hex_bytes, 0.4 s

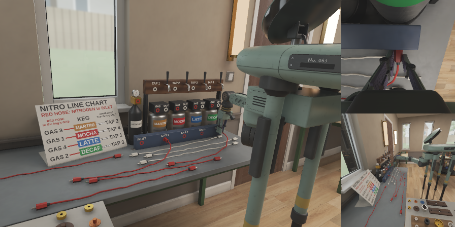R 369 479 1437, -8 99 12, 86 0 51, 19. Base. Camera 1271, 1 25 97, 100 -5 0

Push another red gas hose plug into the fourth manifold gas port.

8728008157FC8347F6FFF800800800
